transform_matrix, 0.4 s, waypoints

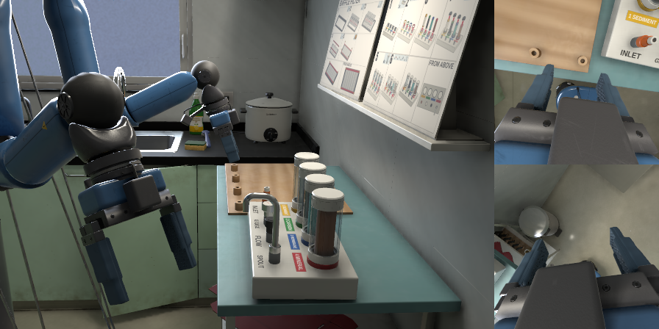R 377 -486 200, 34 -32 -88, -68 -73 0, 94. L 494 211 164, 34 -1 -94, -1 -100 1, 65. Base. Camera 455 -972 486, 6 96 -28, 100 -6 2
right matrix: 0.648 -0.680 0.344 0.377 -0.599 -0.733 -0.322 -0.486 0.471 0.003 -0.882 0.200; gripper: 0.094
left matrix: 0.942 -0.008 0.336 0.494 -0.006 -1.000 -0.009 0.211 0.336 0.006 -0.942 0.164; gripper: 0.065
base: 0.000 0.000 0.000

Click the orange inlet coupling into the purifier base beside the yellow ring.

done
